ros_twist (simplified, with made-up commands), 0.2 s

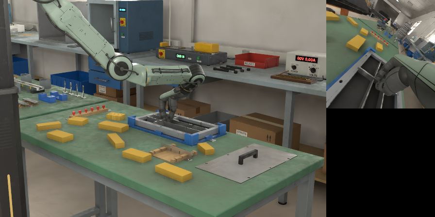R 623 18 38, -5 6 -100, -22 97 7, 0, tips 19 47 148, 31 64 150, 8 64 149, -13 52 67. Base. Camera -472 -1691 624, 51 82 -26, 85 -53 0

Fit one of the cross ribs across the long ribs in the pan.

twist: {linear: {x: 0.000, y: 0.000, z: 0.000}, angular: {x: 0.00, y: 0.00, z: 0.00}}
gripper: {position: 0.000}
thumb: {thumb_x: 0.000, thumb_y: 0.000, thumb_z: 0.000}
index: {index_x: 0.000, index_y: 0.000, index_z: 0.000}
middle: {middle_x: 0.000, middle_y: 0.000, middle_z: 0.000}
ring: {ring_x: 0.000, ring_y: 0.000, ring_z: 0.000}
cmd_vel: {linear: {x: 0.000, y: 0.000}, angular: {z: 0.00}}
